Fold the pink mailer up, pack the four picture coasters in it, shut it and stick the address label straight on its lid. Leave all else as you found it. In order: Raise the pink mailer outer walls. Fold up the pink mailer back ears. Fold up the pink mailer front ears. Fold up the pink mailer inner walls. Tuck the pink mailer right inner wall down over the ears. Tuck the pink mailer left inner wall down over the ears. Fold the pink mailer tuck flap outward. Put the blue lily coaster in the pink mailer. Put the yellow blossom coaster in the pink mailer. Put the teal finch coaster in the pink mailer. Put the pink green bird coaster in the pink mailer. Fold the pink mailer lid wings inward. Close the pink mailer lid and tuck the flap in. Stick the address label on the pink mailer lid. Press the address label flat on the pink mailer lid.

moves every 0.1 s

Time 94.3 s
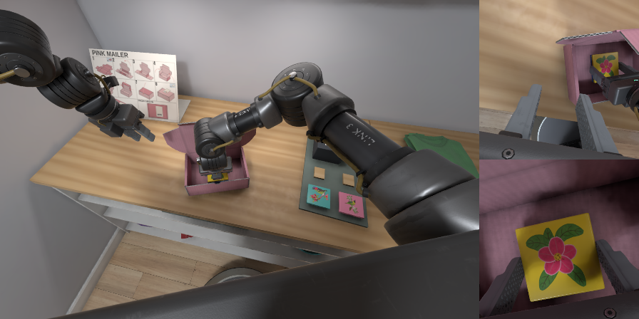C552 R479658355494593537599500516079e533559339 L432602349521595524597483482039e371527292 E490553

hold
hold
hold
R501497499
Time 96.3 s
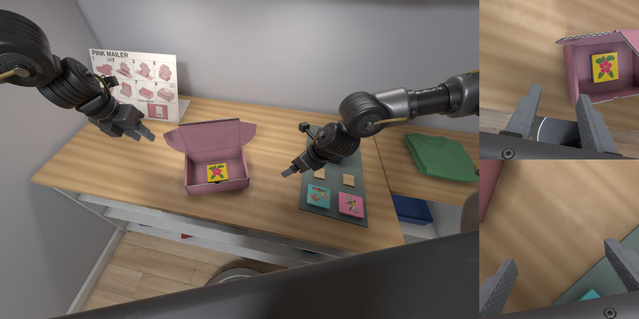C552 R552638346473593526571500570096e621544325 L432602349521595524597483482039e371527292 E490553

R556515457500467499500
R549515457500468500500
R539513463500473500500
R528509474500480500500
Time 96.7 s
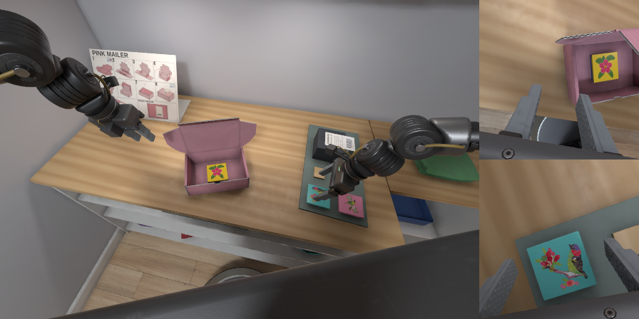C552 R570643330465592514538500593096e644551300 L432602349521595524597483482039e371527293 E490553

R515505486500489499500
hold
hold
hold
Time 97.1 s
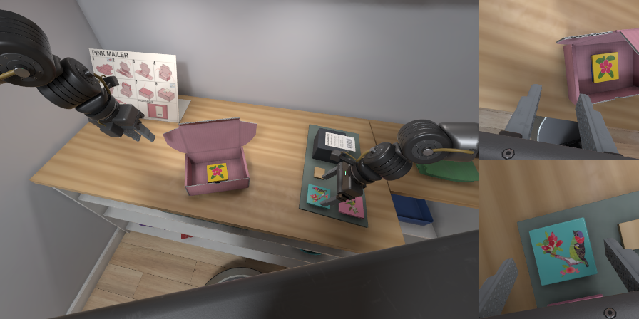C552 R573644328465593512532500595096e647552296 L432602349521595524597483482039e371527292 E490553

hold
R500511500500499500497
R500523501500499500496
R499530501500499500500
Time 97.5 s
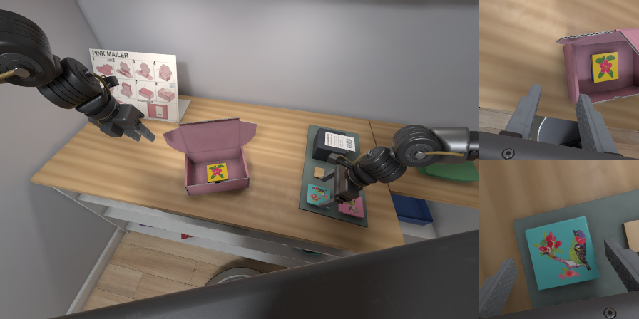C552 R573650328465593511531500595092e646553297 L432602349521595524597483482039e371527293 E490553

R499528502500499500500e495518506
R499518501500499500500e499513502
Re500506500
hold
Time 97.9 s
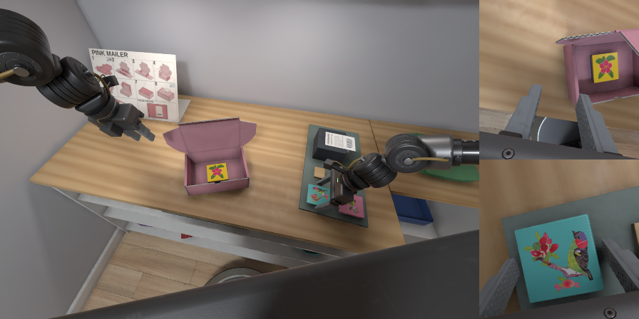C552 R572656328464593511530500595092e645558299 L432601349521595524597483482039e371527292 E490553

R500499499500500500493
hold
R500500500500500500493
hold
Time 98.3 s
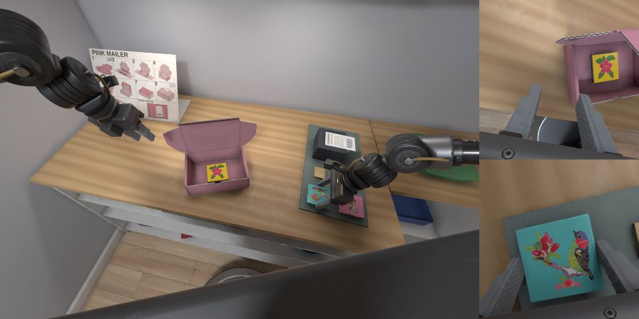C552 R572656328464593511530500595080e645558299 L432601349521595524597483482039e371527292 E490553

R500500500500500500493
hold
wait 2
R500480500
R497461503500502500500
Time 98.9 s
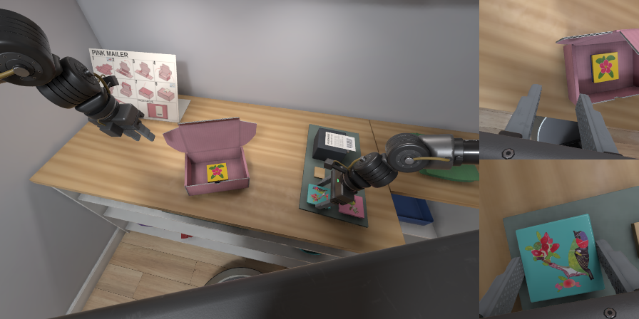C552 R572653328464593511530500595079e646557298 L432601349521595524597483482039e371527292 E490553

R482453515500511500500
R465457528500522500500e477480536
R448469541500531500500
R439481548500536500500
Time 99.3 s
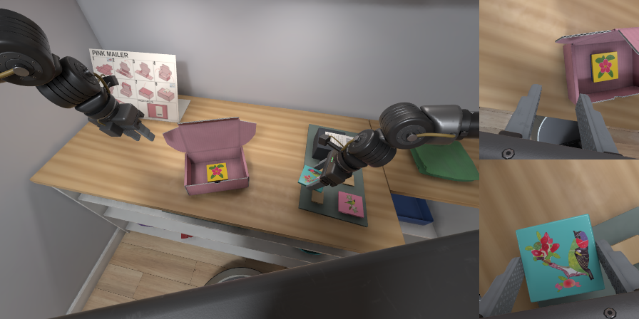C552 R560636339468593520554500584079e637549310 L432601349521595525597483482039e371527293 E490553

R432490543500536500500
R428492533500534500500
R424494520501529500500e393484556
R424496509501524500500e393484540
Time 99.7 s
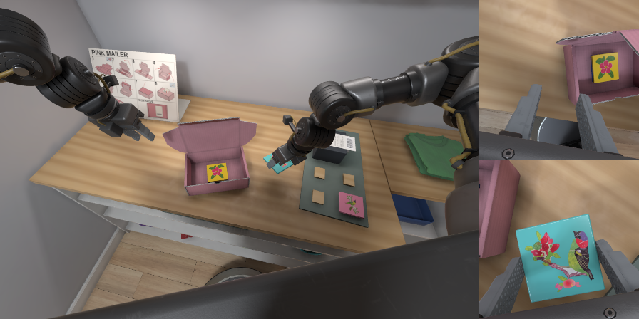C552 R532633352481593532586500551079e601543337 L432601349521595524597483482039e371527292 E490553

R423498499501520500500
R423500493500516500500
R423501490500514500500e401497502
R425504489500514501500e403492491
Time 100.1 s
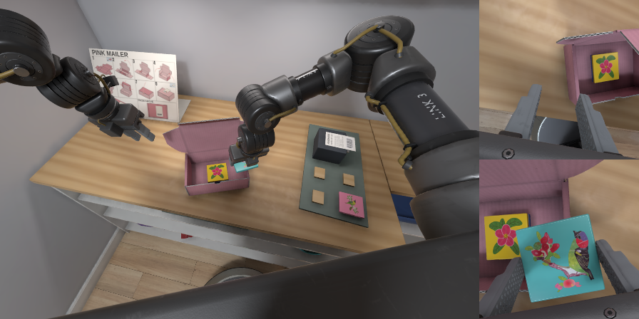C552 R501633351490593535596500529079e559541344 L432601349521595524597483482039e371527292 E490553

R436514491500512501500e420504487
R450525495500508500500e441518487
R472536506500504500500e470532493
R489541516e492538499
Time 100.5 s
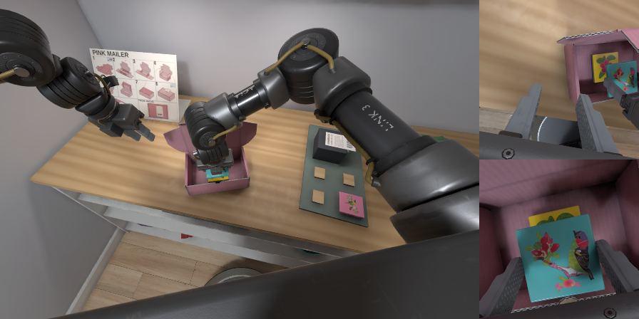C552 R480642350495593537599499516079e534546339 L432602349522595524597483482039e372527293 E490553

R499539517
R501531512
R501517505
hold
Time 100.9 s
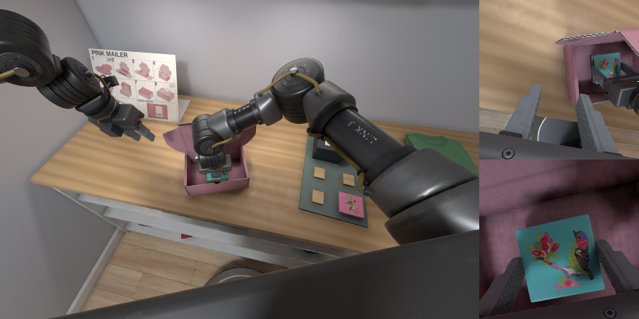C552 R479655355494593537599500516079e533557339 L432602349521595524597483482039e371527292 E490553

hold
R501500500
hold
hold
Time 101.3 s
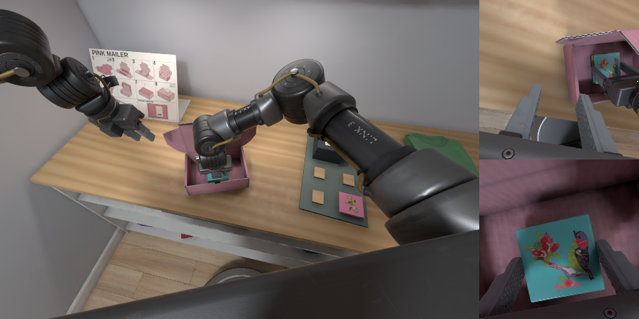C552 R479655355494593537599500516079e533557339 L432602349521595524597483482039e371527292 E490553

R500500500500500500514
hold
hold
hold
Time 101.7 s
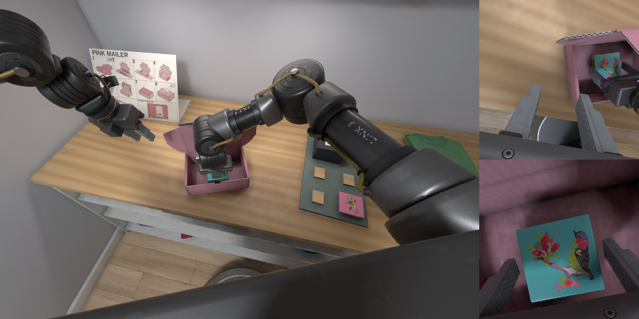C552 R479655355494593537599500516093e533557339 L432602349521595524597483482039e371527292 E490553

R500497498
R501482491
R503466484
R504458483
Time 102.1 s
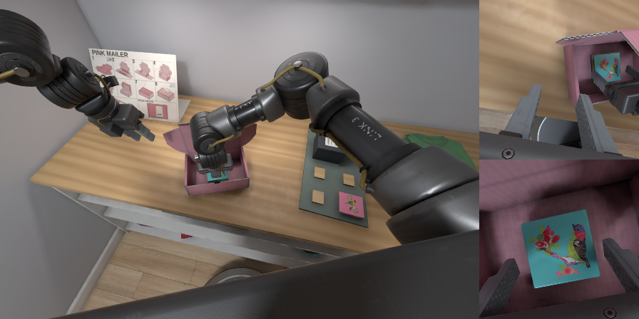C552 R479649352494593537599500516093e534553339 L432602349522595524597483482039e371527292 E490553

R507459486e503463500
R525468495500497500500e523465505
R546478503500493500500
R567490509500489500500
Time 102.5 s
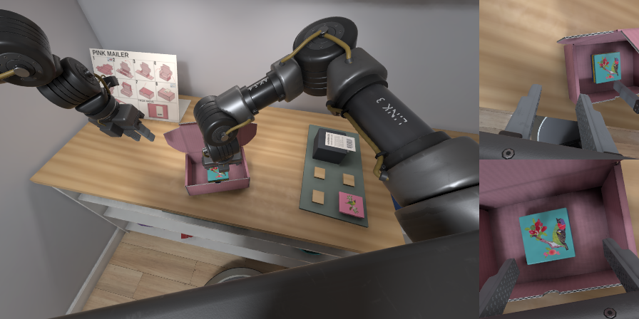C552 R489635349492593537598500521093e544540342 L432602349522595524597483482039e372527293 E490553

R579496511499487500500
R582500511499486500500
R582500509500486500500e603502489
R581502502500485499500e606503476
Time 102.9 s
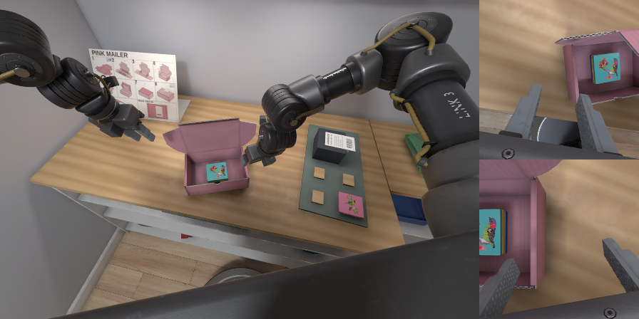C552 R520634353485593534592501539093e582539342 L432602349521595524597483482039e371527292 E490553

R581503495500483499500e606508463
R578505485500480500500e603514450
R575507477500479500500e595517439
R572510468500478500500e585518430
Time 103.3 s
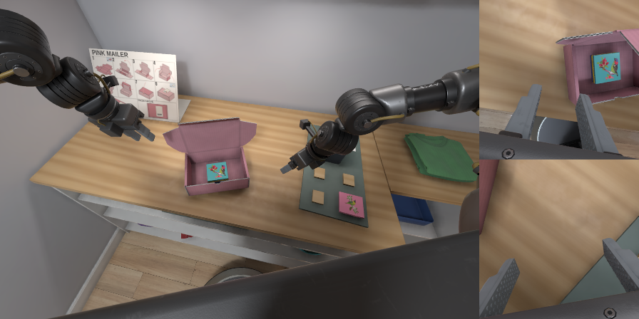C552 R552636348477593529579500562093e624544323 L432602349522595524597483482039e371527292 E490553

R568511462500477500500
R567512458500475500500
R565511458500476500500
R561511461500478499500
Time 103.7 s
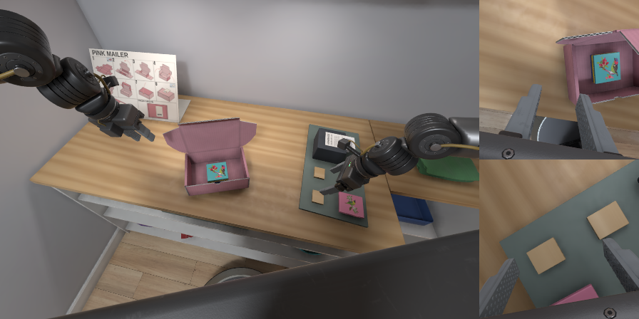C552 R580641332468593520554500584093e651551289 L432602349522595524597483482039e371527292 E490553

R555510465500480499500
R542507474500484500500
R528504482499489500500
R513502491
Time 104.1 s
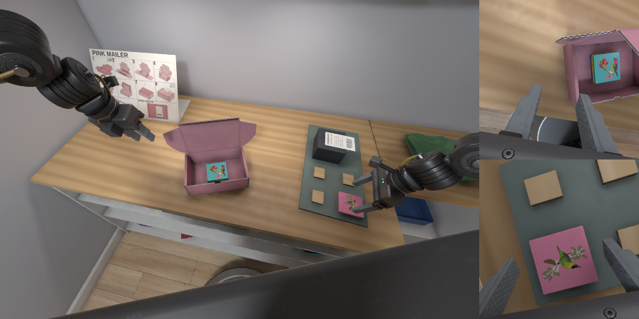C552 R597644321464592513534500594093e657554268 L432602349521595524597483482039e371527293 E490553

hold
hold
R500500501
hold
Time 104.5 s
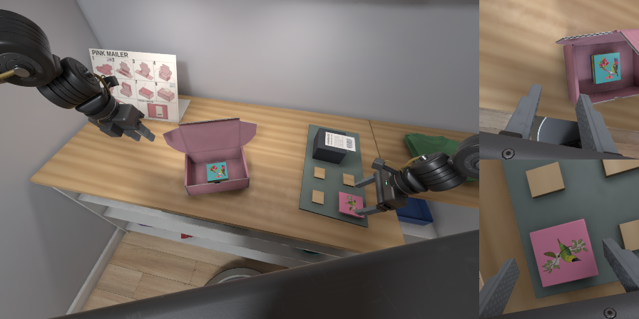C552 R599644320464593512533501594093e658554267 L432602349521595524597483482039e371527292 E490553

R500506500500499500500
R500517501500498500500
R500526501500498500500
R501530501500498500500
